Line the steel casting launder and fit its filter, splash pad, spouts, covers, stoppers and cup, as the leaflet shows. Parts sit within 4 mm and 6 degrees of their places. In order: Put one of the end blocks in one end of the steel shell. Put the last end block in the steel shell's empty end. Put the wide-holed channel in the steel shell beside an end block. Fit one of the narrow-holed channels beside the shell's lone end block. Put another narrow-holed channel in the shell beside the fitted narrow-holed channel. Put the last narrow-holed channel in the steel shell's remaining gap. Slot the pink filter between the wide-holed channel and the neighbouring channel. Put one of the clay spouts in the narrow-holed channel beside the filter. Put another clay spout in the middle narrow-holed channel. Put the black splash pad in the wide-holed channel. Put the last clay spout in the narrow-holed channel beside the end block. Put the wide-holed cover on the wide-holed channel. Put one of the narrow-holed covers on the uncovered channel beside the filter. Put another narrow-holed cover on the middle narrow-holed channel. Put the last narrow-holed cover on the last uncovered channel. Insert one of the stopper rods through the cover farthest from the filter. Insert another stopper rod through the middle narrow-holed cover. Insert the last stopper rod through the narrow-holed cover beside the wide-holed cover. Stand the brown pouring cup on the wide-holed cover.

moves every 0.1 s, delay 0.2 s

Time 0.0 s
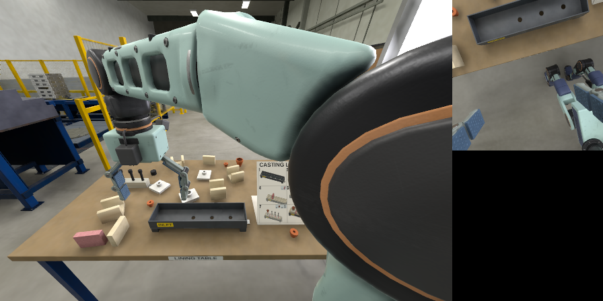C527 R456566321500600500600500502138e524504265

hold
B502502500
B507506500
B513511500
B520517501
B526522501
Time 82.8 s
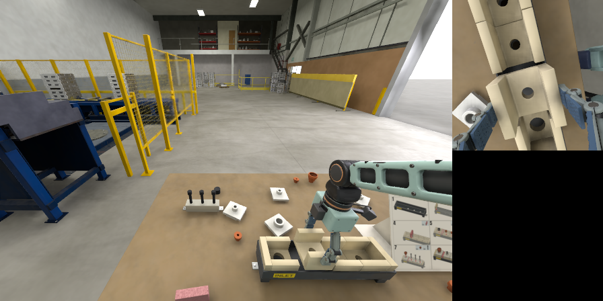C527 R576620326499600500501500400095e570510248

R502502501
R501503500
R501504501
R500504500
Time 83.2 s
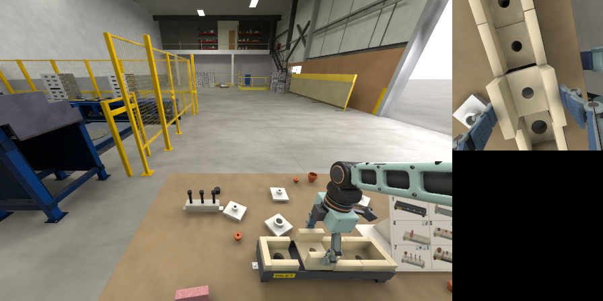C527 R577621326499600501501501400095e571510248

R500503500
R500503500
R500504500
R500504500
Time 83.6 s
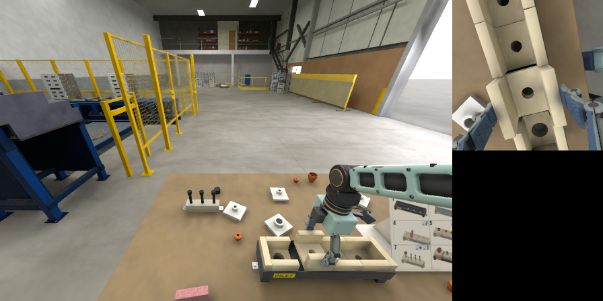C527 R577624326499600501501501400095e572510249

R500504500
R500504500
R500504500
R500503500
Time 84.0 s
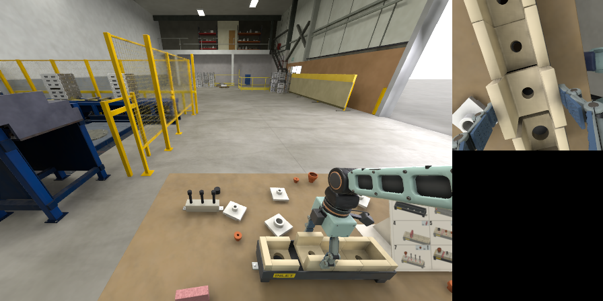C527 R577626326499600501501501400095e572510251

R500503500
R500504500
R500504500
R501504500
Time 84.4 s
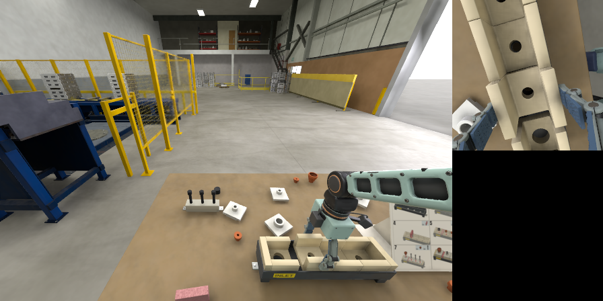C527 R577628326499600501501501400095e573511252

R500503500
R500504500
R500504500
R500504500
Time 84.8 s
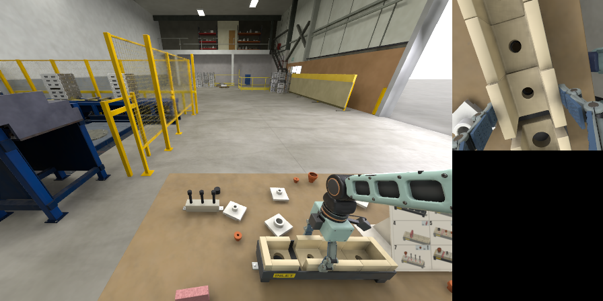C527 R577631326499600501502501400095e574511253

R500502500
hold
hold
R500498500
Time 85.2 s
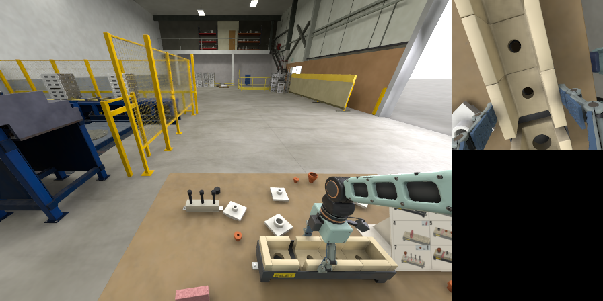C527 R578633327499600501501501400095e575511255

hold
hold
hold
hold
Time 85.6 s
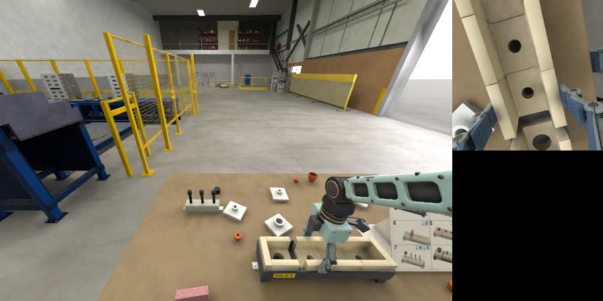C527 R577633327499600501501501400095e575511254

hold
hold
hold
R500500500500500500512
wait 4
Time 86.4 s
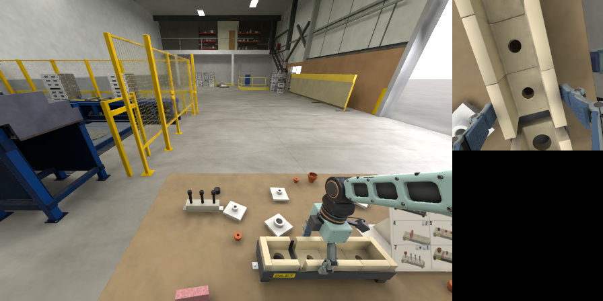C527 R578633327499600501501501400107e575511255

hold
R500489500
R500480500
R500485499e504502489
Re520510490
